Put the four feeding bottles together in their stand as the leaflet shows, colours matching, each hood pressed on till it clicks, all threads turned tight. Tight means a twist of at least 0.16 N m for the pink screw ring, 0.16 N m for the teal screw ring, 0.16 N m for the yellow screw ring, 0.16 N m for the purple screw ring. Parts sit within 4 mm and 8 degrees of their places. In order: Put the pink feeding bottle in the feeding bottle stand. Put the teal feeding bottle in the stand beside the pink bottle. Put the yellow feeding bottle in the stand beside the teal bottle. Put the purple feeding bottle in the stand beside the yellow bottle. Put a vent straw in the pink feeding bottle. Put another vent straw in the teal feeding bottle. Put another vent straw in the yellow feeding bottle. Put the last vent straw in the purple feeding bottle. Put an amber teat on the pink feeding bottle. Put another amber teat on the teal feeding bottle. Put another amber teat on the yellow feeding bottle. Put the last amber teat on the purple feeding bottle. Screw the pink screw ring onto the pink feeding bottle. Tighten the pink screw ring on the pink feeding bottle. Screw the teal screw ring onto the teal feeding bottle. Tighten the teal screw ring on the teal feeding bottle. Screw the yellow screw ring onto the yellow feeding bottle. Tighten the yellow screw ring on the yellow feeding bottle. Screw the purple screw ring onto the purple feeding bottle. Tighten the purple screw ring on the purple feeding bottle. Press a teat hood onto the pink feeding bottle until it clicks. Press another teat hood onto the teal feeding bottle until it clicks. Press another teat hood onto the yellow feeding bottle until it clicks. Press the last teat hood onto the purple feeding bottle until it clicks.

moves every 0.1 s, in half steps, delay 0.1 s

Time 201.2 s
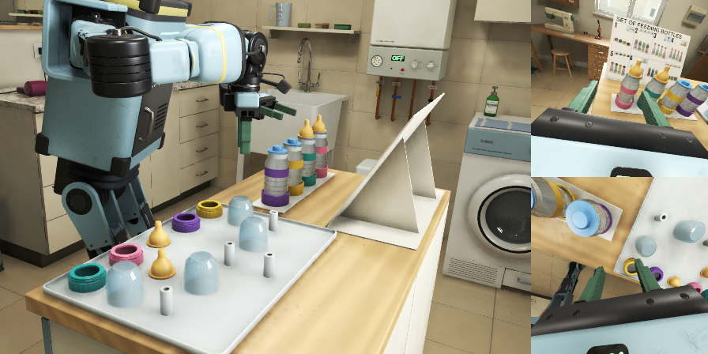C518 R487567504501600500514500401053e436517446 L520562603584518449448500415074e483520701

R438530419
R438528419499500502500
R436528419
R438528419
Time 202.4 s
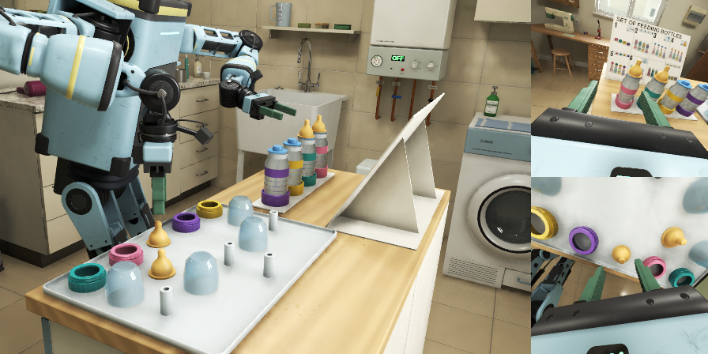C518 R454583461500600500514500401053e382506444 L520562603584518449448500415074e483520701

hold
hold
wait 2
R500518500
R500540500e507514496
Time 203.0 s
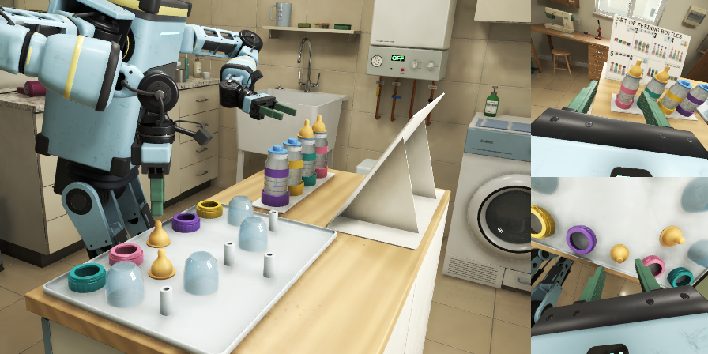C518 R454583460500600500514500401053e382506444 L520562603584518449448500415074e483520701

R498558499e518514495
R500564500e527508493
R498556499e523508494
R500536500
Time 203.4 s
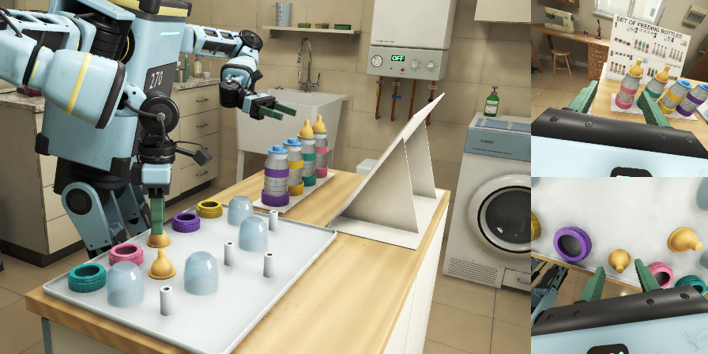C518 R454596460500600500514500401053e386509442 L520562603584518449448500415074e483520701

R500518500
hold
hold
R500498500500498500460
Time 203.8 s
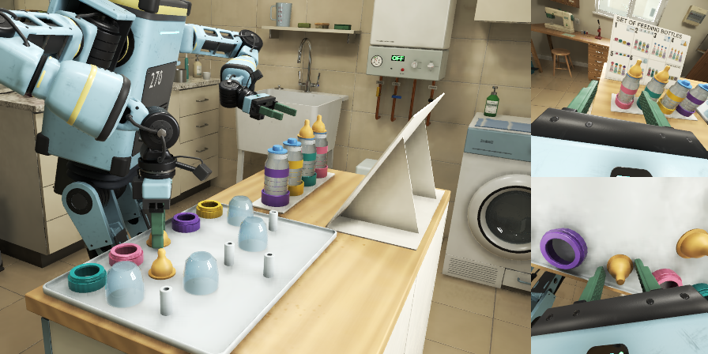C518 R454599460500600500514500401053e387509442 L520562603584518449448500415074e483520701

R500500500500498500460
R500500500500500500460
R500500500500502500490
R500500500500500500490
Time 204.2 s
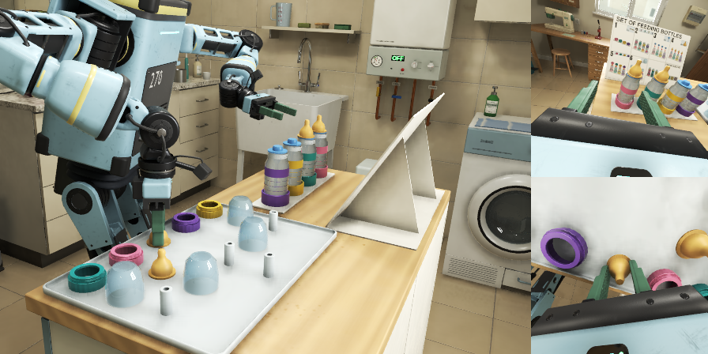C518 R454599460500600500514500401035e387509442 L520562603584518449448500415074e483520701

R498500499500500500490
hold
R500500500
hold
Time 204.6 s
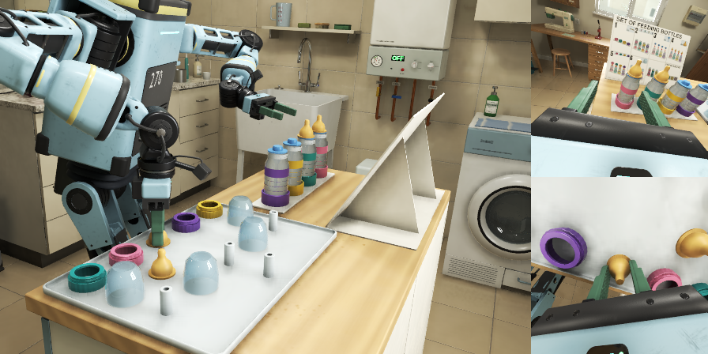C518 R454599460500600500514500401035e387509442 L520562603584518449448500415074e483520701

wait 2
R500482500
R503458503
R512430510
R519412520
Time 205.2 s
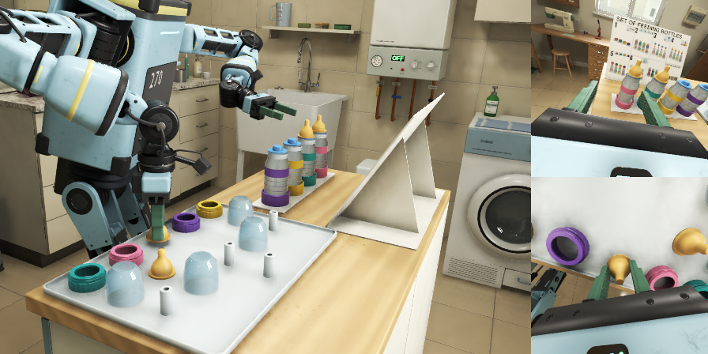C518 R454593461500600500514500401035e385508443 L520562603584518449448500415074e483520701

R532408539
R545418553
R556434564
R562448572
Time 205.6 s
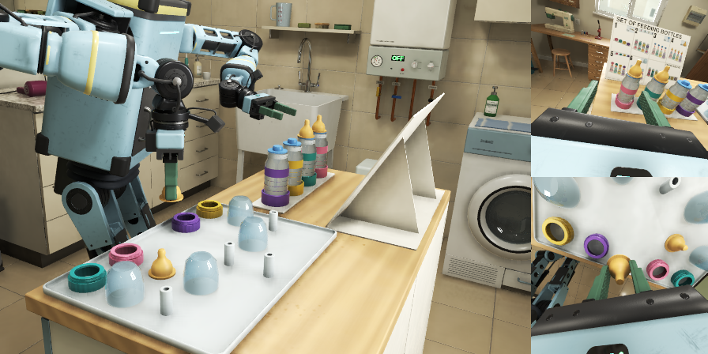C518 R462574470500600500514499401035e393510441 L520562603584518449448500415074e483520701

R567460578
R568468582
R569476583
R569480585e618514518
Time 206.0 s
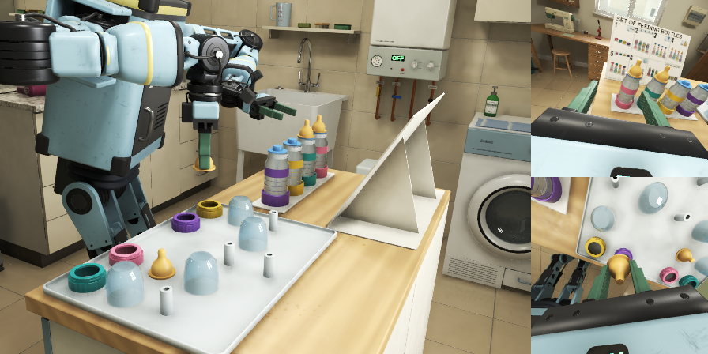C518 R476566486500600499515499401035e417516441 L520562603584518449448500415074e483520701

R569482585
R569480583
R569482585
R569480583
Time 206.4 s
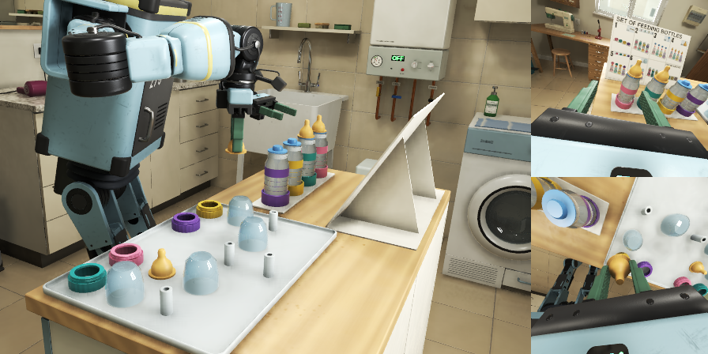C518 R491561504499600499515499401035e443518449 L520562603584518449448500415074e483520701

R569482583
R569482585e589492566
R569486585501500498500e582490570
R568492582e575492572
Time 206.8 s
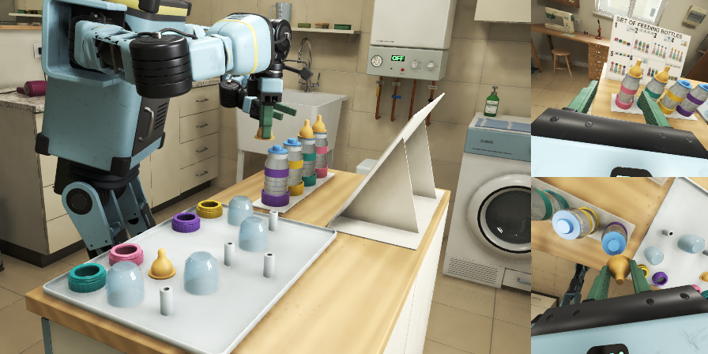C518 R506557522499600499515499401035e463516464 L520562603584518449448500415074e483520701

R563502577
R556510566
R537516544
R517522522
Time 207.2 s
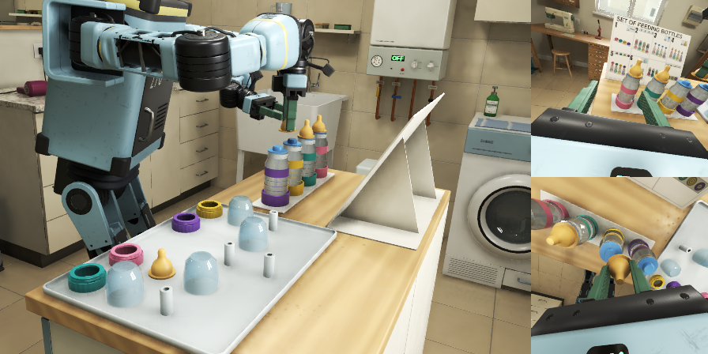C518 R519558538500600499515500401035e475517478 L520562603584518449448500415074e483520701

R505514506
hold
hold
hold
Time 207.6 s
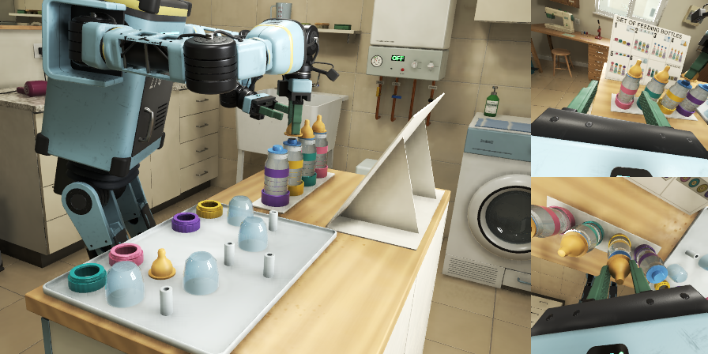C518 R520560540500600500515500401035e475518478 L520562603584518449448500415074e483520701

hold
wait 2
R499514498499500498500
R497526497
R496528499
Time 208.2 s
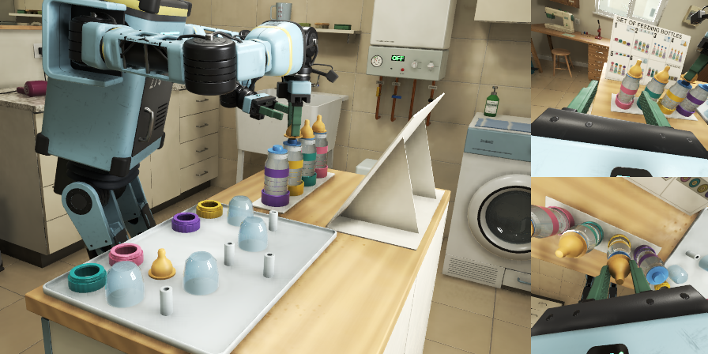C518 R519563539501600499515499401035e475519478 L520562603584518449448500415074e483520701

R500522500
hold
R500504500
hold
hold
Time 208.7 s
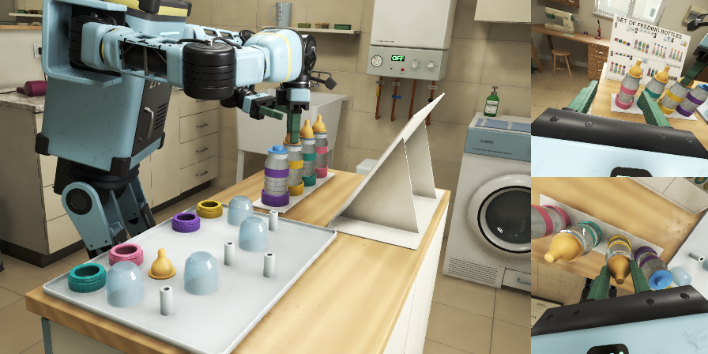C518 R519565539501600499515499401035e474521477 L520562603584518449448500415074e483520701

R500504500498500499515
hold
hold
hold
R500490500
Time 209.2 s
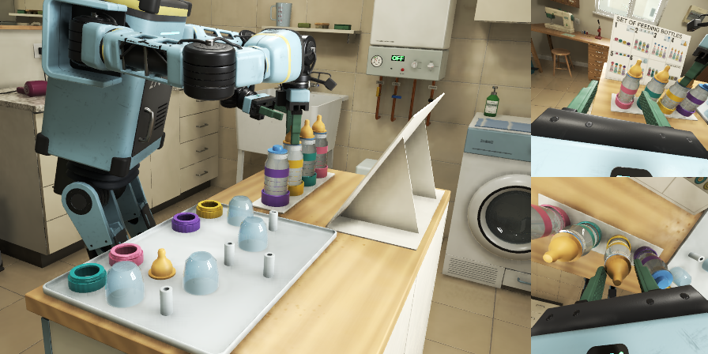C518 R519566539501600498515498401050e474521478 L520562603584518449448500415074e483520701

R500470500
R496446493
R489430480
R478438456502500501503e475466464
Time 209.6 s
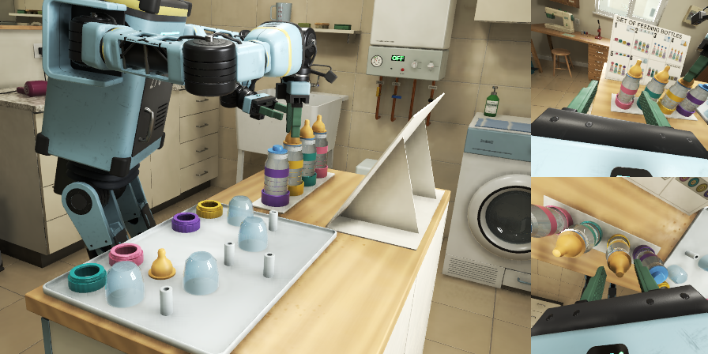C518 R519558538502600498515498401050e474516476 L520562603584518449448500415074e483520701

R463466429
R454498409
R449520404
R449530404
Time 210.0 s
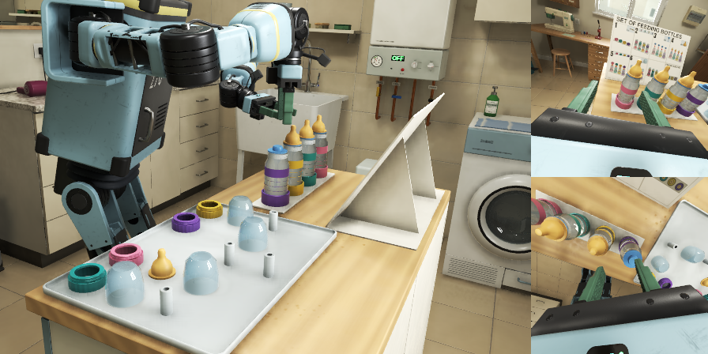C518 R510552522502600499515499401053e461515461 L520562603584518449448500415074e483520701

R448532406499500502500
R448530406
R449530404
R449532404
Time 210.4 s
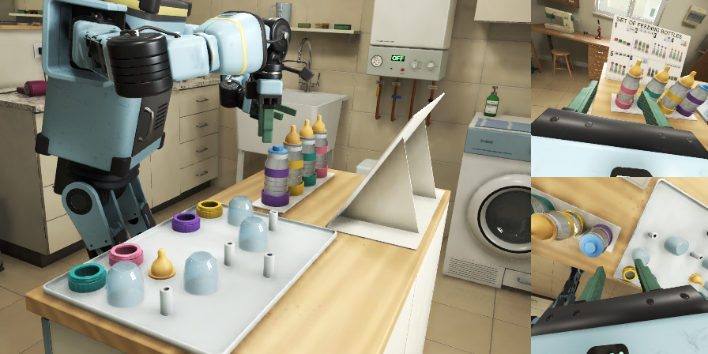C518 R498560499501600499515499401053e441518448 L520562603584518449448500415074e483520701

R447532403
R448532406
R448532406499500502500
R447532405
